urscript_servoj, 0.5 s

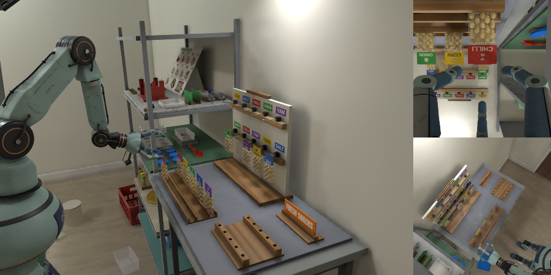R joints -37 41 131 40 -67 -66, 503 215 164, 93 -2 -37, 20 86 46, 89, tips 0 -49 146, 42 24 147, -51 30 147. Torso joints 312. Base. Camera 224 -1073 636, 35 88 -31, 93 -38 -4
servoj([-0.6497, 0.7163, 2.2792, 0.7041, -1.1678, -1.1473])
rq_move(96)
set_thumb([0.000, -0.049, 0.146])
set_index([0.042, 0.024, 0.147])
set_middle([-0.051, 0.030, 0.147])
set_torso([0.312])
set_base([0.000, 0.000, 0.0000])

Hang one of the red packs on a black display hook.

servoj([-0.6351, 0.7747, 2.2433, 0.6825, -1.1708, -1.1276])
set_index([0.043, 0.025, 0.147])
